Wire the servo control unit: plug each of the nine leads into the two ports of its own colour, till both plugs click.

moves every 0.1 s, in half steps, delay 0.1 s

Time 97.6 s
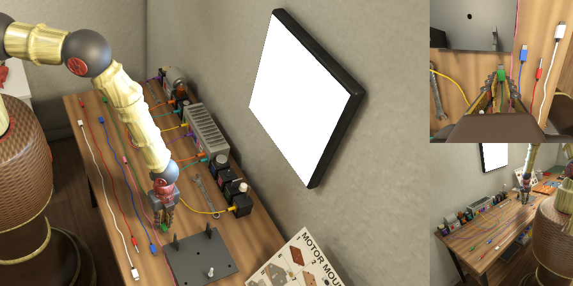C547 R495809440500600500417500444016e443650451

R556458542500432500500
R562480544500428500500
R564486544500428500500
R560488543500430500500
R558488543500430498500
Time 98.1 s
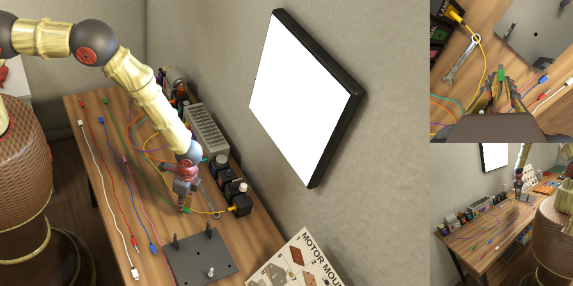C547 R512801451499600500469500405016e446648458

R560488545502430498500
R563492546502430498500
R565504546500436498500
R560518543500446498500
R545532531500466500500
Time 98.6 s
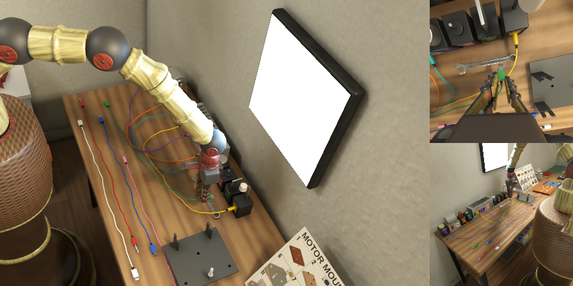C547 R529801463499600500532500405016e452657466

R529540521502484498500
R517534511502494498500
R512518508
R509504506500500498500
R503498505
